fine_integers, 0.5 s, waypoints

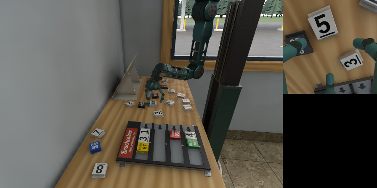R 347 101 61, 2 4 -100, -65 76 2, 98, tips 0 -57 153, 49 29 152, -50 29 152. Base. Camera 300 976 573, 12 -88 -47, -99 -13 -1
34676,10139,6135,-10799,29166,539,9781,0,-5717,15260,4944,2854,15245,-4967,2868,15245,0,0,0

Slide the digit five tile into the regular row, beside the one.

34054,4979,4474,-8471,30256,60,9849,0,-5690,15254,5009,2899,15231,-4994,2890,15245,0,0,0
